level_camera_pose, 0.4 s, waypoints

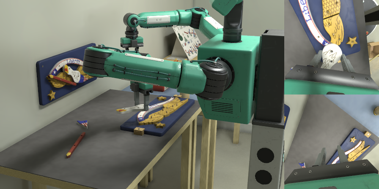R -54 485 2092, 0 100 0, 95 0 32, 36. L -5 614 1738, 0 100 -1, 59 -1 -80, 59. Base. Camera 715, 0 31 95, 100 0 0
R487621773500600500595500532036 L499654685500600499559499420059 B500500500

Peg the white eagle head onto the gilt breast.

L524655718501600500565500424049
